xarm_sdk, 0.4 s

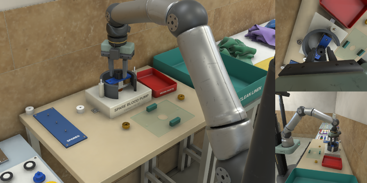R 635 -103 120, 0 0 -100, -83 -56 0, 39. Camera -239 576 710, 64 -57 -52, -66 -75 1
arm.set_servo_cartesian([634.8, -103.2, 119.8, 179.8, -0.1, -56.0])
arm.set_gripper_position(298)

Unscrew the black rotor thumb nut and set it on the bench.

arm.set_servo_cartesian([634.5, -103.2, 119.3, 179.8, 0.0, -106.8])
